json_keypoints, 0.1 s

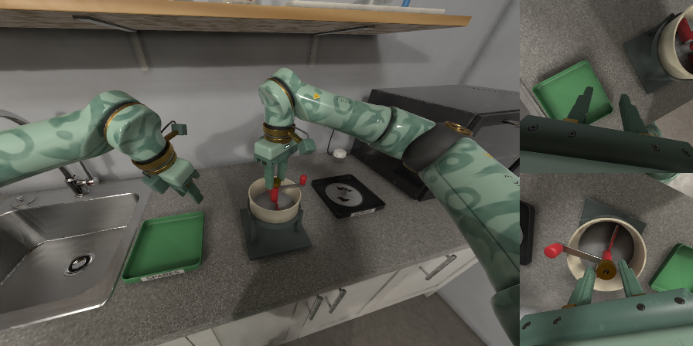R 492 -153 200, 0 0 -100, -55 84 0, 39. L 500 64 191, 23 -21 -95, -67 -74 0, 43. Base. Head -15 35. Camera 152 -22 480, 79 -20 -58, -25 -97 0
{"right": {"points": [491.2, -152.9, 319.6, 507.6, -177.1, 199.6, 475.5, -128.0, 199.6]}, "left": {"points": [472.4, 89.8, 304.4, 479.0, 40.9, 190.6, 521.5, 87.7, 190.5]}, "base": [0.0, 0.0, 0.000], "head": [-0.254, 0.619]}

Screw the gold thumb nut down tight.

{"right": {"points": [491.1, -152.9, 319.4, 516.7, -167.2, 199.4, 465.9, -137.8, 199.4]}, "left": {"points": [472.3, 89.8, 304.5, 478.9, 40.9, 190.7, 521.4, 87.7, 190.6]}, "base": [-0.1, 0.1, 0.000]}
